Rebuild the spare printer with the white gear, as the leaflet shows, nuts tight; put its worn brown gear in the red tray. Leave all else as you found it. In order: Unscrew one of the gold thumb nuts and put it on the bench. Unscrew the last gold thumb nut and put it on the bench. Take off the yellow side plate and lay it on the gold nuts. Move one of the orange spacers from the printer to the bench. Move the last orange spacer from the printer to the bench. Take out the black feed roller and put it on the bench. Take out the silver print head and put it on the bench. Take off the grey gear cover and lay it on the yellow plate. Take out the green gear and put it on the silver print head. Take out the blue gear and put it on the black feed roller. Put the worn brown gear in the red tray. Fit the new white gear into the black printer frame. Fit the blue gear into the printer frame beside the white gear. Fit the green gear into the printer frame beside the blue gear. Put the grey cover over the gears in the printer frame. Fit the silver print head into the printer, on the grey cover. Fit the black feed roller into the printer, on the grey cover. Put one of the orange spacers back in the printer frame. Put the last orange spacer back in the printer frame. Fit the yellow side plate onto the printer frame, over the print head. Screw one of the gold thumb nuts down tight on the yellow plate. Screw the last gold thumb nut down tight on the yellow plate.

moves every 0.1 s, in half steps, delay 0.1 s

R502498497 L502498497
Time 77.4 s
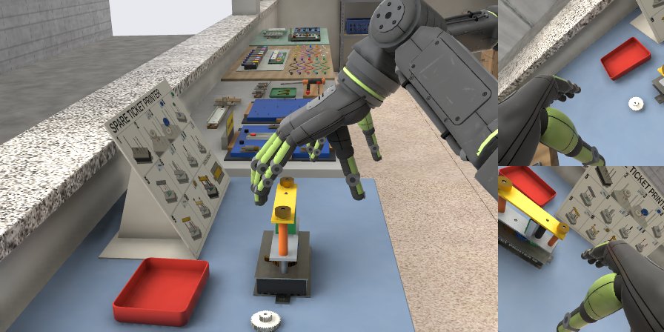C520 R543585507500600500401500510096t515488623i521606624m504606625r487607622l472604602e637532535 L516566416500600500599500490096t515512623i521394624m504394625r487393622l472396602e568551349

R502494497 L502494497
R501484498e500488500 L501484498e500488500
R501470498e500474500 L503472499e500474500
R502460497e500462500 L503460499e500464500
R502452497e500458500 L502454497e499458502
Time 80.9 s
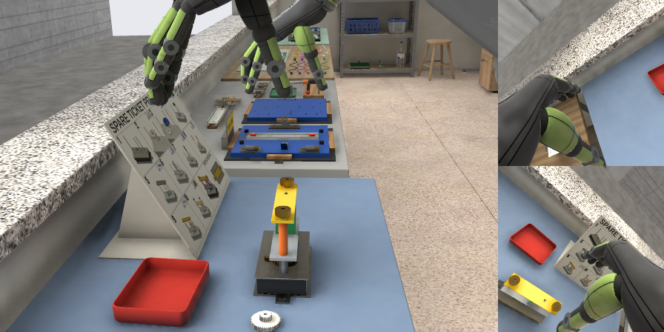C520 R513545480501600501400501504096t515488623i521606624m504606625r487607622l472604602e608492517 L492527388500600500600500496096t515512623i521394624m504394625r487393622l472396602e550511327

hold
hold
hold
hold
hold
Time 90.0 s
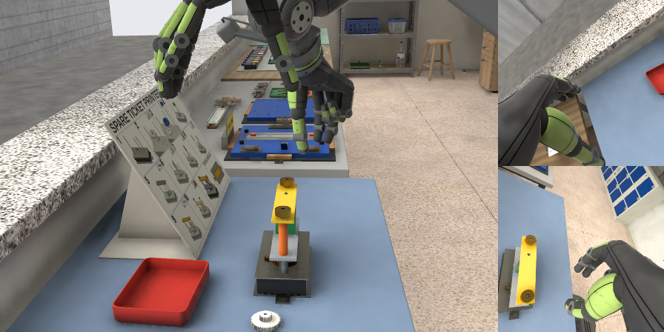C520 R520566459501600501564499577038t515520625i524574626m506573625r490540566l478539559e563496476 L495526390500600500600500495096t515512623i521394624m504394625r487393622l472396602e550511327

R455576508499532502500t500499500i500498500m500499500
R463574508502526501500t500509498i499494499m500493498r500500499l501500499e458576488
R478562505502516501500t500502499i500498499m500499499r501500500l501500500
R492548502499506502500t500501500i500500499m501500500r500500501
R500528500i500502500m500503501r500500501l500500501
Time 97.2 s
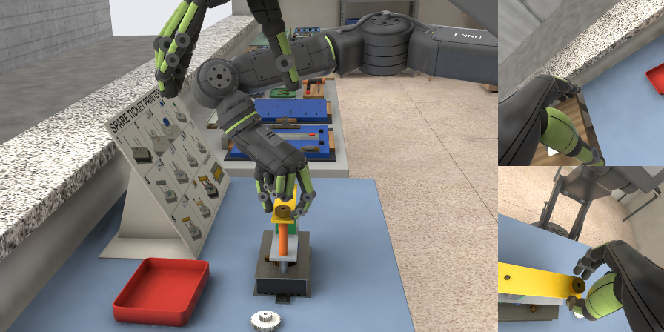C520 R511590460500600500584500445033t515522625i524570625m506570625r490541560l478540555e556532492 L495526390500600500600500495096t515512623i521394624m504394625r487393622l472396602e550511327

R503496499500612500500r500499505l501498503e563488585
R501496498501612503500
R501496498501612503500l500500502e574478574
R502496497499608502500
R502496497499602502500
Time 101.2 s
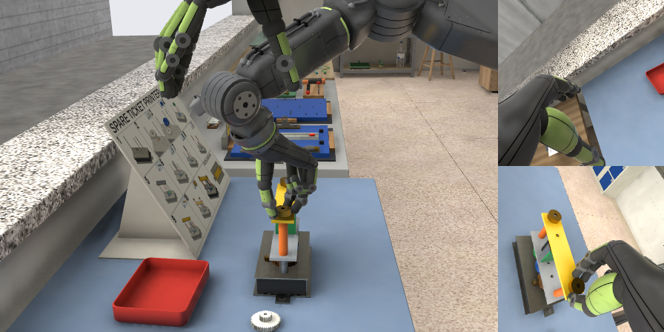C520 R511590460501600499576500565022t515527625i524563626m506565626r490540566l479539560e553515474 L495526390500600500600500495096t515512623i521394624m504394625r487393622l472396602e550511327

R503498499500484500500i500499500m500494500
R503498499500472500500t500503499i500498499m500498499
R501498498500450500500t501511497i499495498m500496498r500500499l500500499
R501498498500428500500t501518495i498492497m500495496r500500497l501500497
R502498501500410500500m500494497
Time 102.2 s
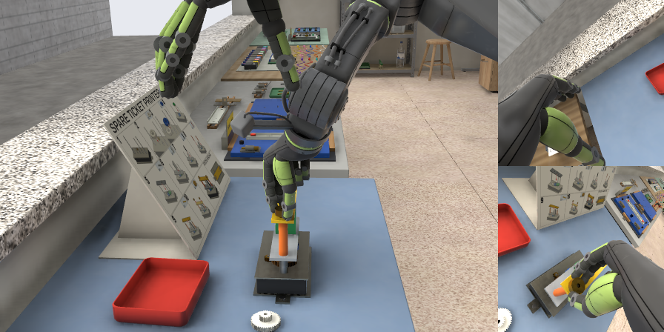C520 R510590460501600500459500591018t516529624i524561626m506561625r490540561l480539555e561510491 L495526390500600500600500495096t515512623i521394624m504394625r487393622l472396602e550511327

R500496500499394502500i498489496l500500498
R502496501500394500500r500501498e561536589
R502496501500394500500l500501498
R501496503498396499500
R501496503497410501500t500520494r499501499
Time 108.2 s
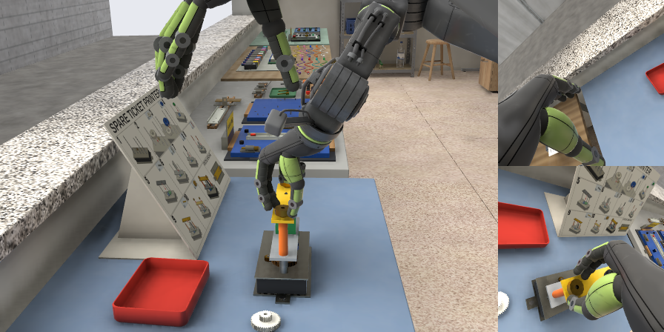C520 R510590461500600500455500589032t515524624i524570626m507570626r490540566l478539559e563515497 L495526390500600500600500495096t515512623i521394624m504394625r487393622l472396602e550511327

R504498498501612498500e456510426
R503498499501612498500
R503498499503612499500e470526446
R506498499502610501500e475520452
R506498499500590500500e485498456
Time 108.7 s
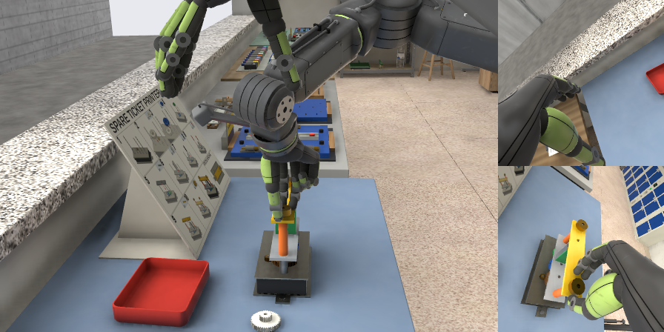C520 R511590460501600500547500588032t515524624i524570626m507570626r490540566l478539559e555519483 L495526390500600500600500495096t515512623i521394624m504394625r487393622l472396602e550511327

R503498499500562500500e493472446
R500496500500536500500e498468450
hold
R503496499
hold
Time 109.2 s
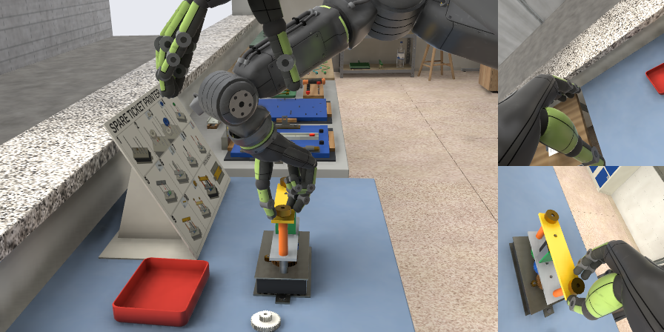C520 R511590460501600499579499561032t515524624i524570626m507570626r490540566l478539559e553514472 L495526390500600500600500495096t515512623i521394624m504394625r487393622l472396602e550511327

hold
hold
R503500499501498503500t500505500i500495500m500494500
R504500498501496503500e500506504
R504498498500494500500t500505500i500494500m500494500e499510506
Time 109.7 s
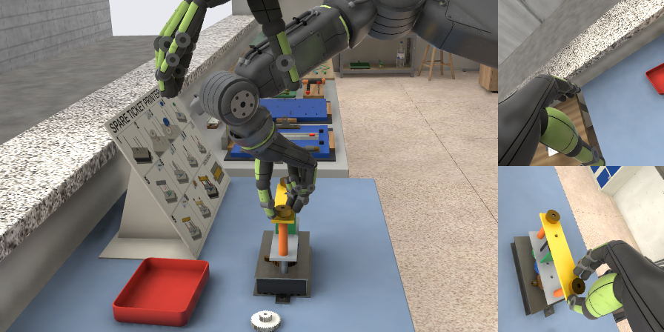C520 R511590460500600500578500562027t515526624i524568626m507568626r490540566l478539559e553514473 L495526390500600500600500495096t515512623i521394624m504394625r487393622l472396602e550511327

R503498499500494500500t500505500i500494500m500494500e497510505
R503498499500494500500t500500499i500494500m500494500
R503498499500492500500t500501499i500499499m500498499
R503498499500484500500t501509497i499496498m499496497r500500499
R503498499500472500500t501518495i499494497m499494496r500500497l501501498
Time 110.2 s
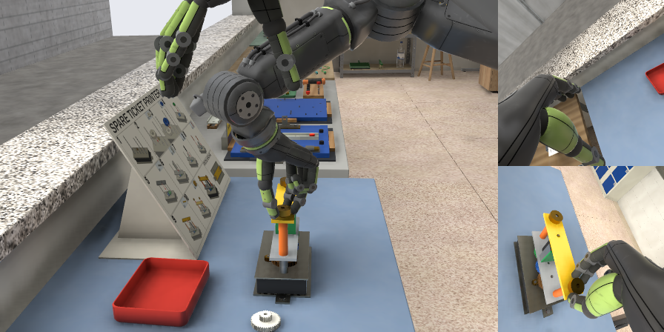C520 R511590460501600500573500568020t515527624i524563626m507562626r490540566l478539559e553514474 L495526390500600500600500495096t515512623i521394624m504394625r487393622l472396602e550511327

R502498501500450500500t502522494i499490497m499491496
R502498501499428502500t501520494r500500497l501501497
R503496502499410502500r500500497
R503498502500398500500l500500498e521492553
R502498501500394500500t500519494i498491497r500500497l500500498e522516575
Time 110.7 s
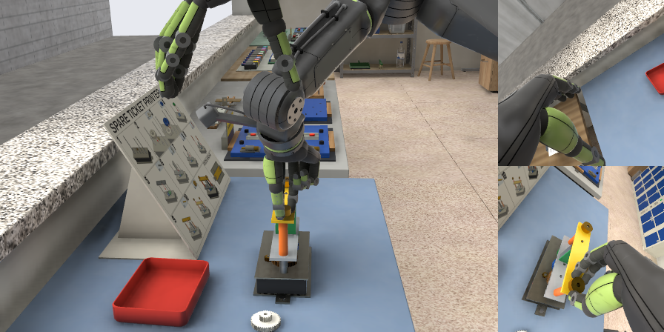C520 R511590460500600500518500598016t516530624i525562625m505561625r490540562l479540556e557509478 L495526390500600500600500495096t515512623i521394624m504394625r487393622l472396602e550511327

R501498503500394500500l500500498e531514580
R501498503500394500500e539516582
R500496500500396500500r500501497l500501498
R499498502497396501500
R500498500497394501500e562534590
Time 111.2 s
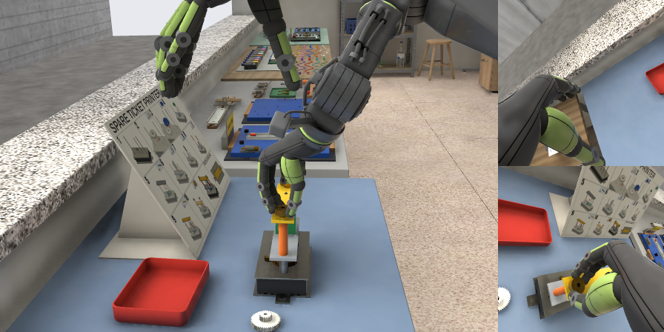C520 R510590460501600500426500568016t515530624i524562625m505561625r490541558l479540553e566512500 L495526390500600500600500495096t515512623i521394624m504394625r487393622l472396602e550511327

R502496501500396500500r500501498l500501498
R501498503500400500500
R501498503499410502500
R502498501499422502500t500519494r499502499
R502498501498428499500
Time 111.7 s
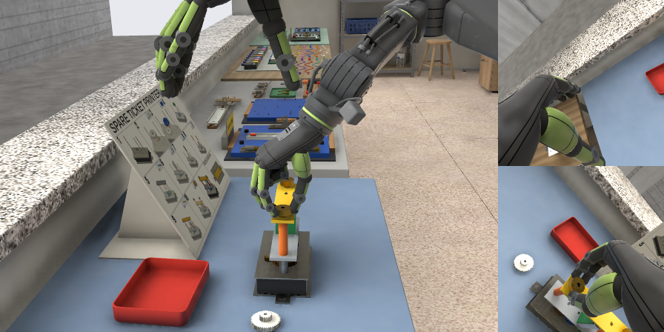C520 R510590460500600501402500481016t516531624i524562625m505561625r490542556l478542551e582520519 L495526390500600500600500495096t515512623i521394624m504394625r487393622l472396602e550511327

R500498500498432499500
R500498500498436499500e500530507
R500498500498436499500e495552509
R500498500498432499500e486562503
R502498501498424499500
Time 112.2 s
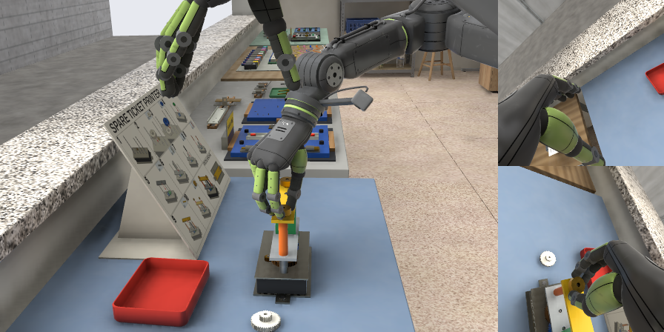C520 R510590460500600501433501426016t516531624i524562625m505562625r490543556l478542551e585527523 L495526390500600500600500495096t515512623i521394624m504394625r487393622l472396602e550511327

R502498501498418499500
R501498498499408497500
R501498498499398497500t499517494i497489496m501491496e431516444
R503498499499394497500
R504498498499392497500
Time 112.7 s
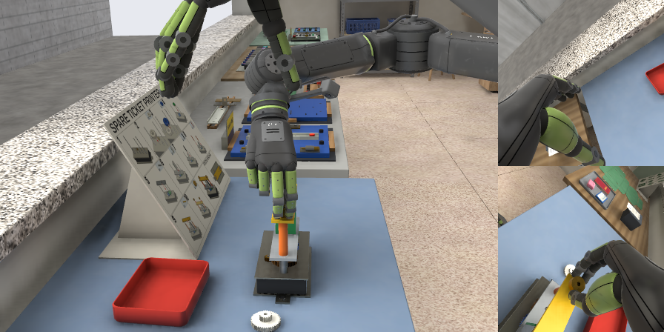C520 R510590460499600500513501401016t516532624i524563625m506563625r490543556l478542551e574536516 L495526390500600499600500495096t515512623i521394624m504394625r487393622l472396602e550511327

R504498498499392497500e428502411
R504498498499392497500
R506498499501392498500
R506498499501392498500e457492417
R506498499501392498500e467462424
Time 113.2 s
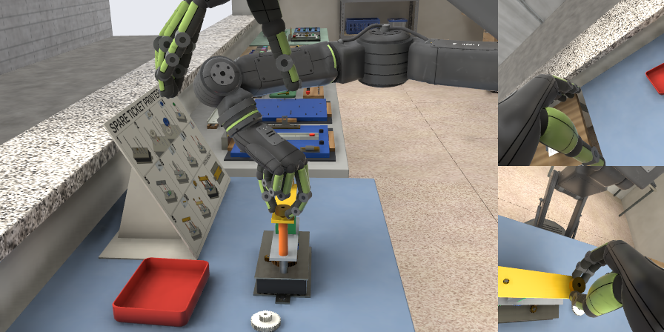C520 R511590460500600499595500469017t513530624i523562625m506562625r490543556l478542551e555537490 L495526390500600500600500495096t515512623i521394624m504394625r487393622l472396602e550511327

R503496499500398500500i499491498e479448438
R504496500500422500500
R504496500500448500500
R504498500498474499500e497494489
Rt503519494i498492497
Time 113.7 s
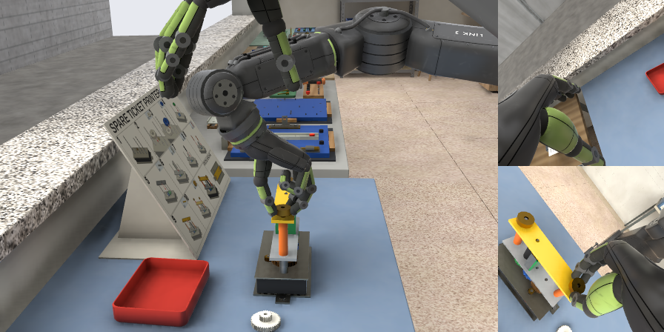C520 R511590460500600500595500530017t513530624i524561625m507562625r490543556l478542551e552529482 L495526390500600500600500495096t515512623i521394624m504394625r487393622l472396602e550511327

R504496500500500500500
hold
Rt502515496i498494498m500494498
R504498500500506500500t501505499i499498499m500498499
R503498499500512500500t500499500i500501500m500501500
R503498499500530500500t500497500i500503500m500503500
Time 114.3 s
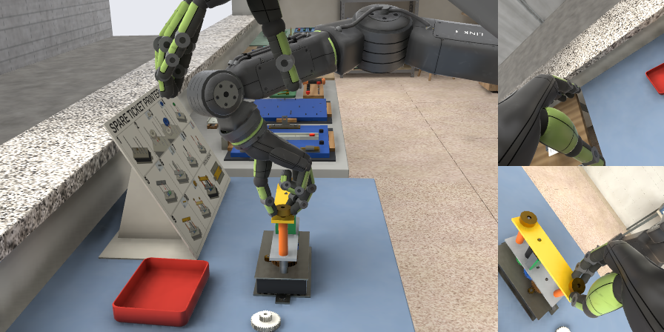C520 R511590460500600500595500531018t513529624i524561625m507562625r490543556l478542551e552528482 L495526390500600500600500495096t515512623i521394624m504394625r487393622l472396602e550511327

R503498499500552500500t500495500i500505500m500505500
R503498499500580500500t501495500i500507500m500507500r500498504l500499504e506512520
R503498499499600502500t502496500m500505500l500499503
R502498501501610503500t502499500r500498507l501498506
R503498499500612500500i500501500l500500503e537502574
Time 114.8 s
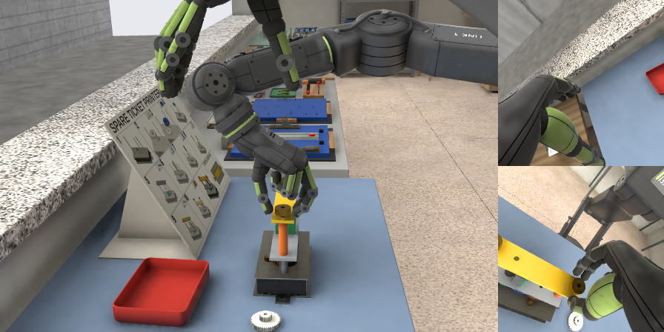C520 R511589460500600500596500473031t514523624i524569625m507569625r490542559l478541553e554531488 L495526390500600500600500495096t515512623i521394624m504394625r487393622l472396602e550511327

R503496499500612500500l500501503
R503496499499612502500r500500502l500500502e563484585
R501496498499612502500r500500502
R501496498499612502500r500500502
R501496498499608502500l501500501e568474558
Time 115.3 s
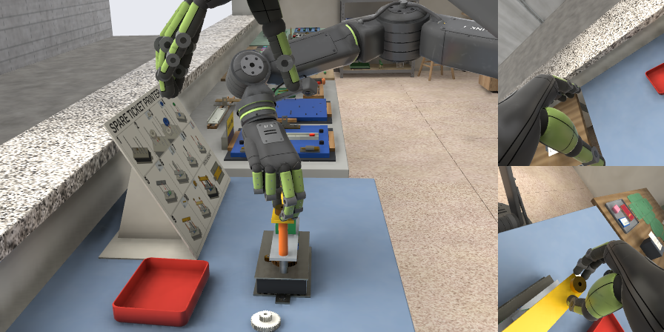C520 R510590460500600501524501403032t515523624i524570625m507570625r490541564l478540558e569529510 L495526390500600499600500495096t515512623i521394624m504394625r487393622l472396602e550511327

R502496497499600502500r500499501l501500501
R502496497501586503500
R502496497499570502500l500499501e527454505
R502496497499564502500
R502496497500560500500
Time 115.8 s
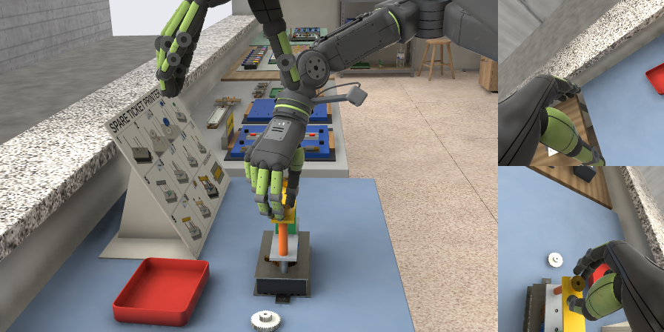C520 R510590461500600500441500419032t515523624i524570625m507570625r490540566l479540559e583519519 L495526390500600499600500495096t515512623i521394624m504394625r487393622l472396602e550511327

R502496497500554500500e497436467
R503496499500548500500l501500500e496460476
R504498498501546498500e496484488
R501498498501546498500e493504496
R501498498500548500500e491520504
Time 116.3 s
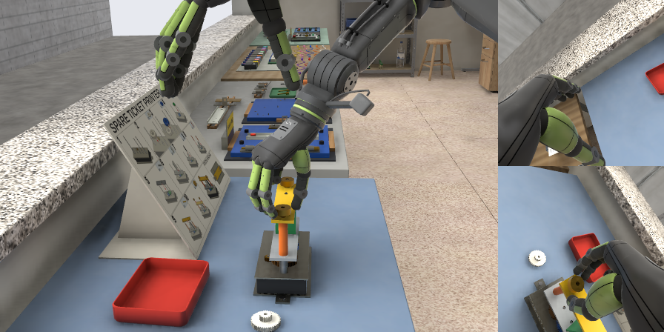C520 R511590461501600501409501458032t515523624i524570625m507570625r490540566l479539560e584506514 L495526390500600500600500495096t515512623i521394624m504394625r487393622l472396602e550511327

R501498498502566501500e481540507
R501498498502584501500e463556499
R501498498501598503500e450556486
R501498498500606500500
R501498498500610500500
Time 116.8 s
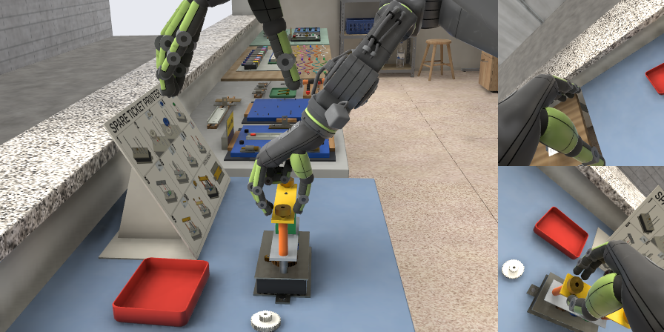C520 R510589461500600500403500525032t515523624i524570625m507570625r490540566l479539559e577517514 L495526391500600499600500495096t515512623i521394624m504394625r487393622l472396602e550511327

R502496497503612499500
R505498496503614499500e436502416
R505498496501614498500e446498415
R504498498501612498500
R503498499501612498500e463518435
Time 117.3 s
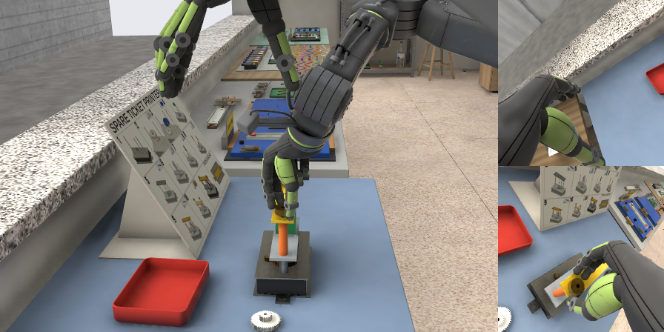C520 R511589460500600500474500597032t515523624i524570625m507570625r490540566l479539560e560517494 L495526390500600499600500495096t515512623i521394624m504394625r487393622l472396602e550511327

R503500499500612500500e469510439
R503498499502610501500e478502444
R506498499501592498500e486488447
R504498498500562500500e493468442
R500494500499534502500e499466452
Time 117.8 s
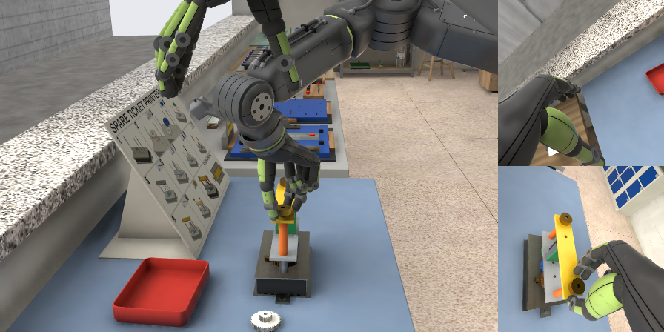C520 R511590460501600500568499573032t515523624i524570625m507570625r490540566l479539560e553518479 L495526390500600500600500495096t515512623i521394624m504394625r487393622l472396602e550511327

R502494501499514502500
hold
hold
hold
hold
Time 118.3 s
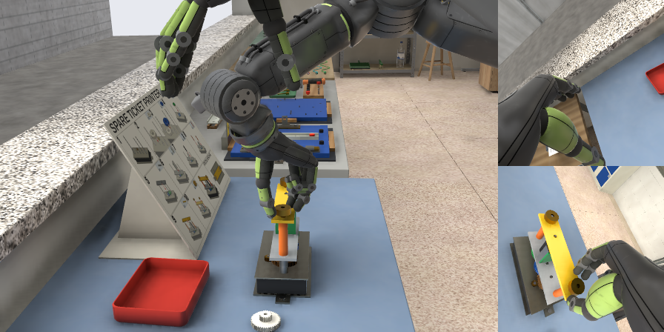C520 R511589460500600499579500561032t515523624i524570625m507570625r490540566l479539560e554513473 L495526390500600500600500495096t515512623i521394624m504394625r487393622l472396602e550511327

R504498498500498500500t500505500i500496500m500495500
R504498498501494498500
R501498498500494500500i500496500m500495500e496512502
R503498499500494500500t500499500i500496500m500495500e498512508
R504498500500494500500i500496500m500495500e498506503
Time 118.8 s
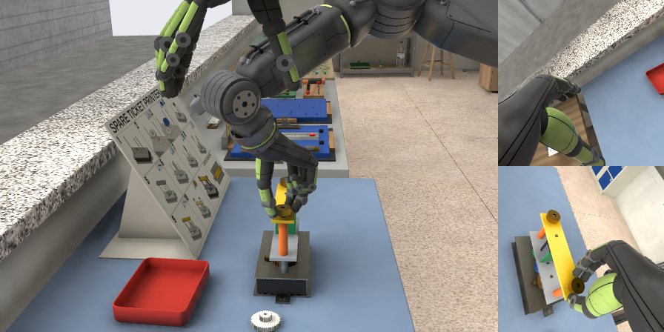C520 R511590460500600499577500564023t515527624i524566625m507565625r490540566l479539560e553514474 L495526390500600500600500495096t515512623i521394624m504394625r487393622l472396602e550511327

R503498499500492500500i500496500m500495500e498504499
R501498498500484500500i500496500m500499500e499500497
R501498498500474500500i500496500
R500498500500450500500t500504500i499499500m500498499
R502498501499426502500t501511498i499495499m499494498r500501498l500500498
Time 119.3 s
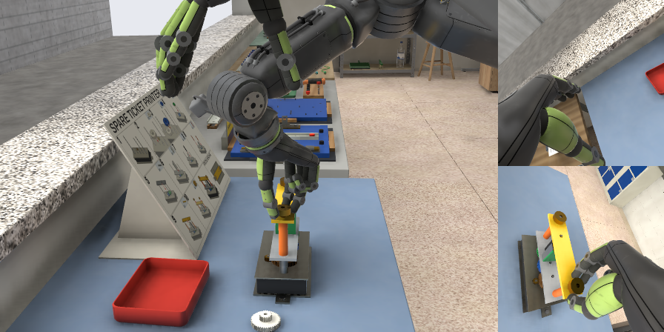C520 R511589460501600500567500574022t515525624i524562626m507562626r490540566l479539560e554513474 L495526390500600500600500495096t515512623i521394624m504394625r487393622l472396602e550511327

R503498499499410502500t501518495i498492497m499490496r500500497e520478533
R503498499500400500500t501519494i498490496m499490496l501500497e520496555
R500498500500394500500t501520494i498488496m500489496r500500497e524508571
R500498500499394502500t501519494m500490496r500500497l501501497e531514580
R500496500499394502500e538520587
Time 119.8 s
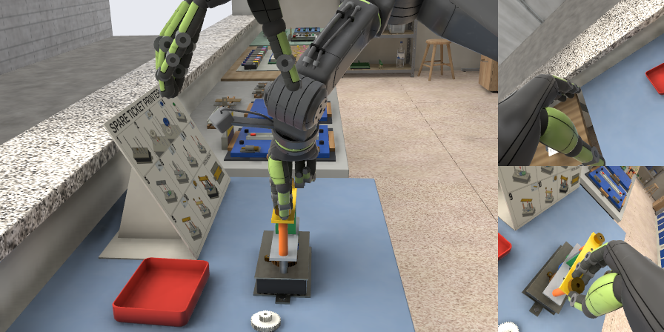C520 R511590460501600500488500599017t516529624i523562625m506559625r490540563l479539557e559510486 L495526390500600500600500495096t515512623i521394624m504394625r487393622l472396602e550511327

R501496498499394502500r500500497l500500498
R501496498500394500500t500519494l500500498
R501498498500394500500e562534587
R501498498500396500500r500501498l500501498
R503496499500398500500
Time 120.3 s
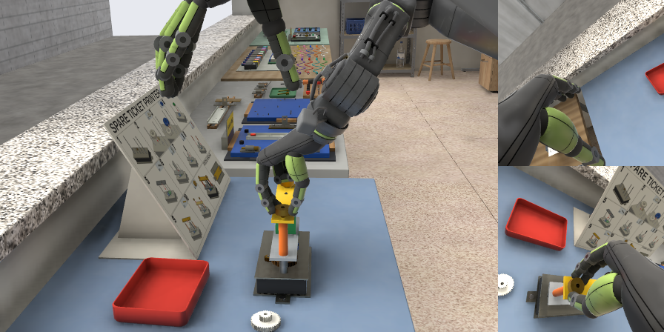C520 R510590460500600501409500542017t515529624i524561626m506559625r490540559l479540553e573515510 L495526390500600500600500495096t515512623i521394624m504394625r487393622l472396602e550511327

R503496499500410500500
R503498499498424499500r500501499l500501499
R503498499498430499500e521506515
R504498500498434499500
R504498500500436500500r500501499e503536511
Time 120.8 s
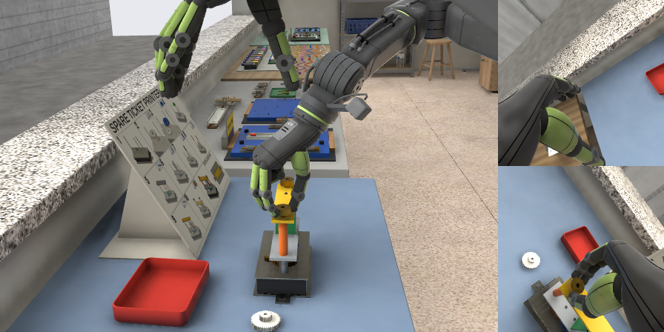C520 R510589460500600501410500457017t515529624i524562626m506559625r490541557l478541551e586521522 L495526390500600500600500495096t515512623i521394624m504394625r487393622l472396602e550511327

R503498499500436500500e497560512
R503498499499432497500e488566504
R504498500499426497500
R504498500499422497500
R504498500499412497500
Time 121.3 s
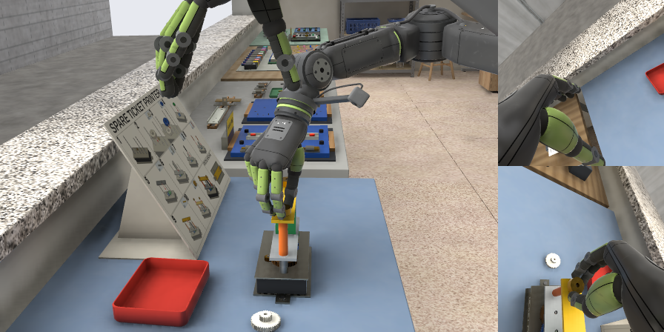C520 R510589460499600501449500414017t515529624i524562626m507560625r490542556l478541551e584533523 L495526390500600500600500495096t515512623i521394624m504394625r487393622l472396602e550511327

R504498500499400497500
R504498500500392496500
R504498500500392496500e417508417
R504498500499392497500
R506498501499392497500e433496407
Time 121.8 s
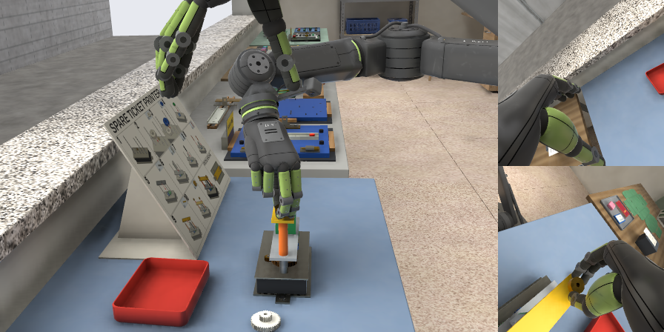C520 R510589460499600500538500408017t515530624i524562626m507560626r490542556l478541551e567539509 L495526390500600500600500495096t515512623i521394624m504394625r487393622l472396602e550511327

R505498503502392497500
R503498502504392498500e454486411
R504498500501394498500e465466423
R503496502501396498500e479450435
R503496502503416499500e486458454
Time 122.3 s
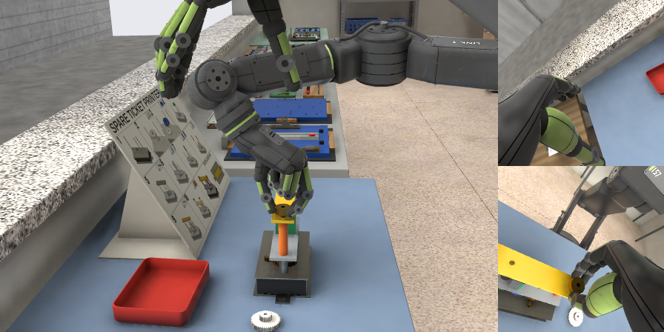C520 R511589460500600498599500484017t514529624i524562626m506560625r490542556l478541551e554535487 L495526390500600500600500495096t515512623i521394624m504394625r487393622l472396602e550511327

R503496502503442499500
R503496502501468498500
R502496501501488498500
hold
hold
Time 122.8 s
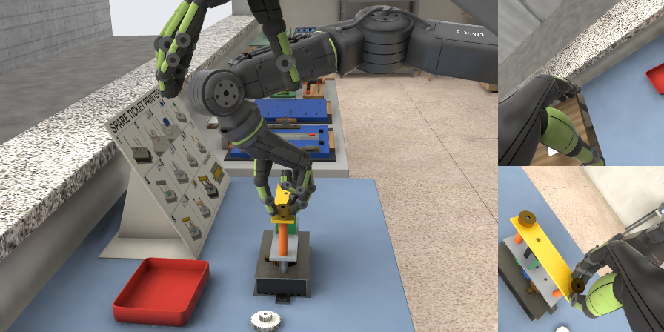C520 R511589460501600499595500532017t514529624i524561626m506560625r490542556l478541551e552529482 L495526390500600500600500495096t515512623i521394624m504394625r487393622l472396602e550511327

R502496501502504501500t502517495i499490496r499501499
R502498501502512501500t501508498i499495498m500495498r500501500
R502496501500530500500t500499500i500501500m500501500r500499500e499500497
R502496501500552500500t500497500i499503500m500503500r500499500
R503498499503580499500t501496500i500505500m500504500
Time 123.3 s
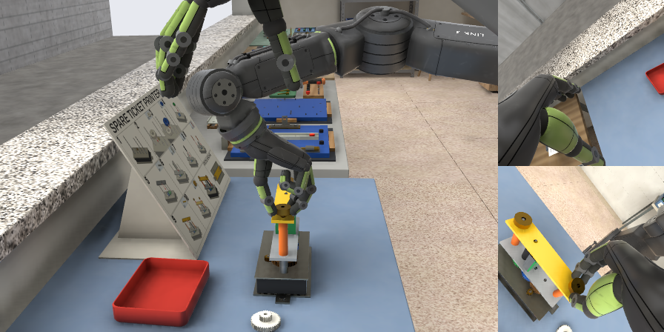C520 R511589460500600499598500522018t513528624i524562625m507561626r490542556l478541551e552529482 L495526390500600500600500495096t515512623i521394624m504394625r487393622l472396602e550511327

R503498499501602498500t502494500i500509500m500508499r500499502l500499502e514514539
R503498499500610500500t502496500i500506500m500508499r500499506l500499503
R503496499500612500500t501499500r500499505l501497504e538498575
R504496498500612500500m500501500l501499505
R504494498500612500500r500500502e563488585
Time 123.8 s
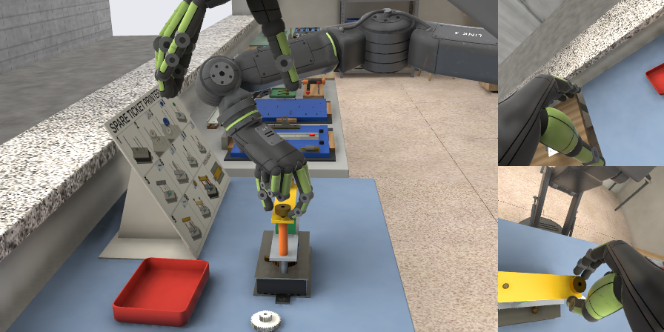C520 R510590460500600500577500436033t515522624i524570625m507571625r490540561l478540554e558530496 L495526390500600500600500495096t515512623i521394624m504394625r487393622l472396602e550511327

R504496498500614500500t500501500r500500502
R504496498499612502500r500500502l500500502e573478573
R502496497499606502500r500500502
R502496497499600502500r500500502
R502496497499586502500r500500502l500500501e543460522
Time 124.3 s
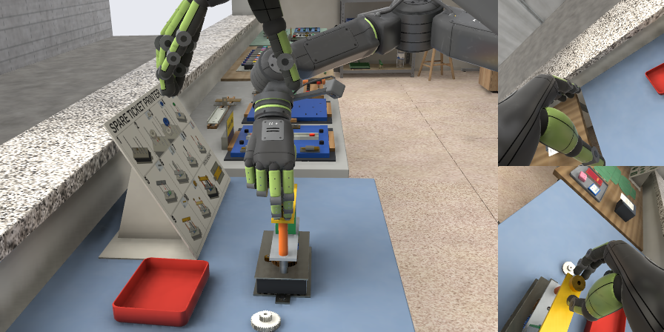C520 R510589461500600501483501401032t515524624i524570625m507570625r490540564l478539559e577525517 L495526391500600499600500495096t515512623i521394624m504394625r487393622l472396602e550511327

R502496497499572502500
R502496497500564500500e515440488
R502496497500560500500
R501496498500554500500e498438468
R504496498500548500500
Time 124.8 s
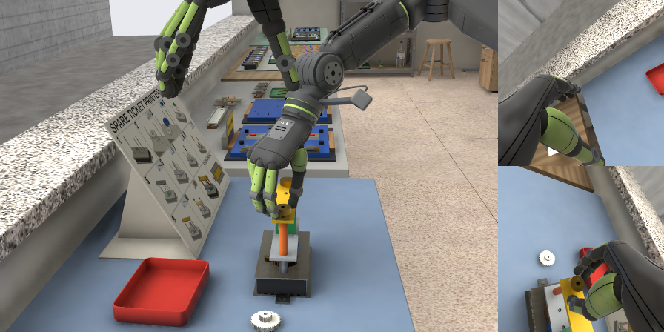C520 R510589461500600501421500439031t515524624i524570625m507570625r490540566l478539560e584507515 L495526390500600499600500495096t515512623i521394624m504394625r487393622l472396602e550511327

R504498498500544500500e497492493
R501498498500544500500e493514503
R501500498500550500500e490524505
R501498498500566500500e481540507
R501496498500584500500e465554500
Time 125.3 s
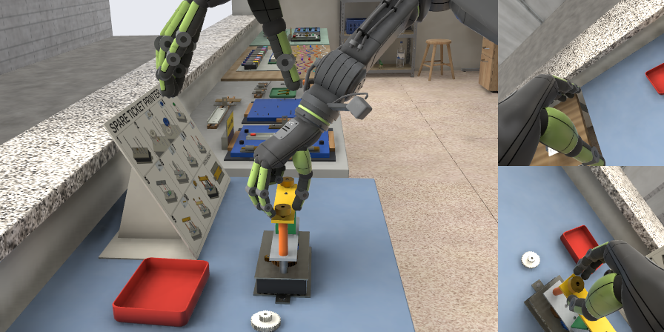C520 R511589461500600501403500474031t515524624i524570625m507570625r490540566l478539560e583508515 L495526390500600499600500495096t515512623i521394624m504394625r487393622l472396602e550511327

R499496497502598501500e447536475
R501498498502606501500
R502498497502612501500e429490421
R502498497500614500500
R502498497501612498500e437502415
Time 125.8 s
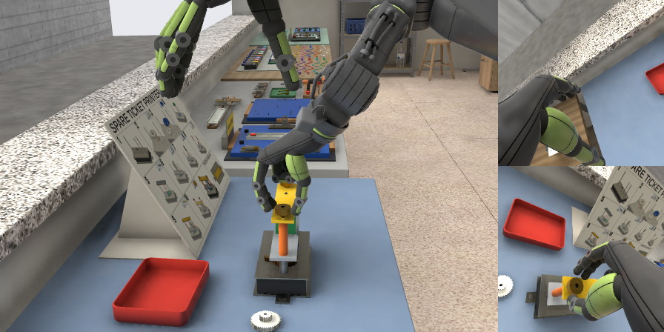C520 R510589461500600500429500570031t515524624i524570625m507570625r490540566l478539560e566515502 L495526390500600499600500495096t515512623i521394624m504394625r487393622l472396602e550511327

R504500498501612498500
R504498498501612498500e456508426
R506498499501612498500
R504496498503612499500e468526445
R503500499501610498500e475520449
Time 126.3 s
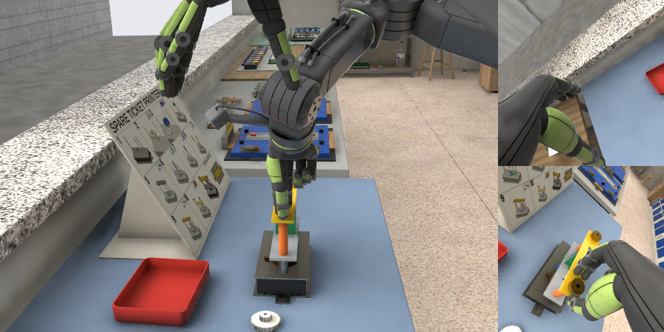C520 R511589460500600500517500599031t515524624i524570625m507570625r490540566l478539560e557517486 L495526390500600500600500495096t515512623i521394624m504394625r487393622l472396602e550511327

R503498499500592500500e485496451
R503498499500564500500e495468443
R503494499502534501500e497468451
R501492498501512503500
R503498499
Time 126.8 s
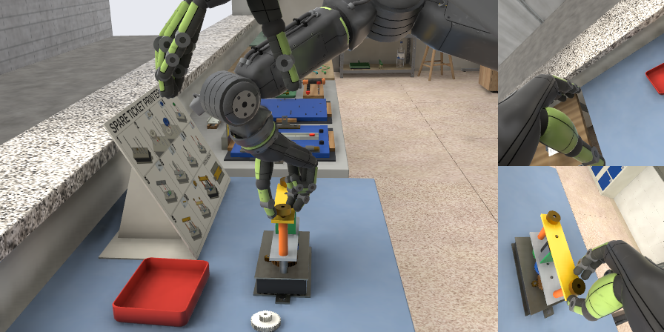C520 R511589460501600500578499563031t515524624i524570625m507570625r490540566l478539560e553514473 L495526390500600500600500495096t515512623i521394624m504394625r487393622l472396602e550511327

hold
hold
hold
R503498499500498500500t500504500i500495500m500495500
R503498499500496500500
